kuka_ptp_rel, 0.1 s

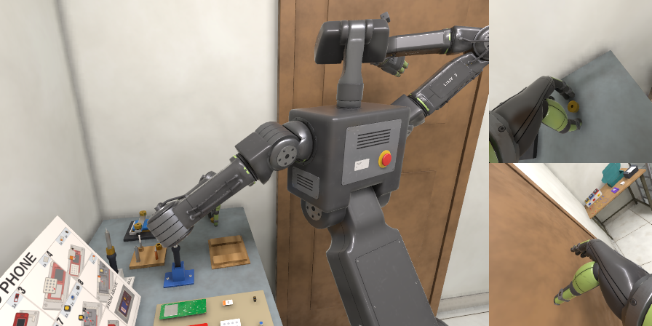R joints 34 144 30 141 -81 115 15, 216 -384 585, 82 -55 -14, -57 -80 -20, 96, tips 15 -12 123, 21 106 124, 4 106 125, -13 107 122, -28 104 102. L joints 16 57 -39 121 28 -62 43, 420 247 16, 1 1 -100, -99 17 -1, 50, tips 15 -13 125, 24 -77 126, 6 -81 126, -10 -40 66, -21 -39 60. Torso joints 434. Base. Camera -529 609 578, 84 -45 -32, -48 -88 -2

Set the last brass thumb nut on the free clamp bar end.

L: GRIP(39.4)
L: SET_thumb({thumb_x 0.0, thumb_y 0.9, thumb_z 0.1})
L: SET_middle({middle_x 0.0, middle_y 1.3, middle_z 0.0})
